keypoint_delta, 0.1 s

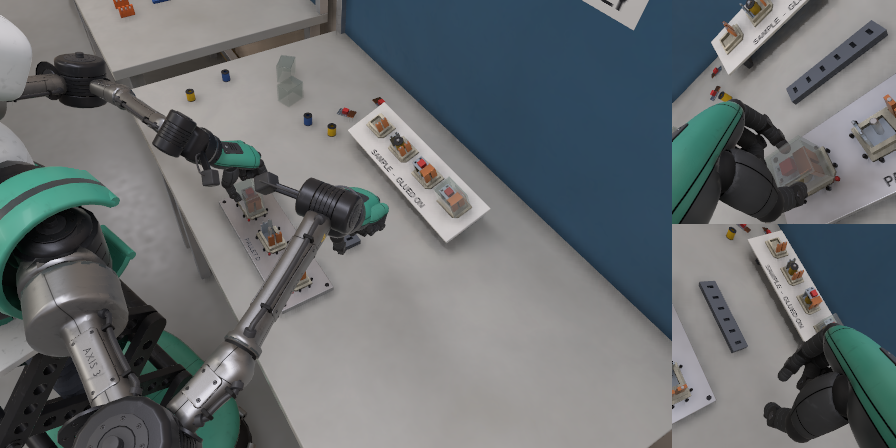R 33 663 514, 0 100 0, 43 0 90, 14, tips 15 26 124, 15 67 126, 7 44 74, -10 40 66, -21 39 59. L -162 778 722, 1 100 4, -86 3 -51, 21, tips 17 -22 124, 17 -70 125, 6 -45 63, -10 -43 56, -22 -42 51. Base. Camera 846, 2 77 63, 100 -2 0

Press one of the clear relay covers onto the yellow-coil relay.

R502501501501500503497500495t500500500i500500500m499500499r500501499l500500500 L502515500510500507485501492t502471491i502527491m500500500r500500500l500500501 B500500500
